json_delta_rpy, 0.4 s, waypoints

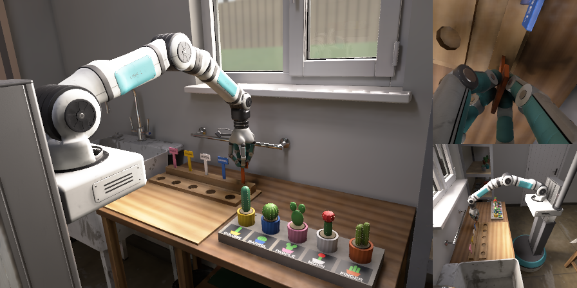R 754 1 903, 0 0 -100, 81 -59 0, 11, tips 0 -18 147, 9 -3 151, 7 10 150, -6 8 151, -16 -7 147. Base. Camera -286 -651 1383, 76 57 -31, 58 -81 -7

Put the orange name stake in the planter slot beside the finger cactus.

{"arm": {"position": {"x": 0.1, "y": 0.0, "z": 4.5}, "grip": 0.00, "thumb": {"thumb_x": 0.0, "thumb_y": 13.2, "thumb_z": -7.1}, "index": {"index_x": -20.6, "index_y": 6.4, "index_z": -15.0}, "middle": {"middle_x": -11.7, "middle_y": -16.0, "middle_z": -14.0}, "ring": {"ring_x": 12.1, "ring_y": -16.2, "ring_z": -15.0}, "little": {"little_x": 17.2, "little_y": 7.6, "little_z": -10.0}}}
